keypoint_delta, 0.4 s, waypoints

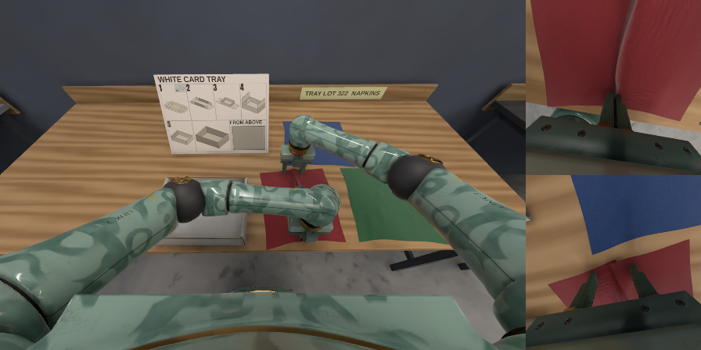R 117 551 416, -1 100 1, 100 1 -2, 57. L 124 557 170, 0 100 -1, 100 0 0, 2. Base. Head 0 54. Camera 570, 0 81 58, 100 0 0

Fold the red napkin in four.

R497505497496500500505500500 L500501500504501500495501500 B500500500
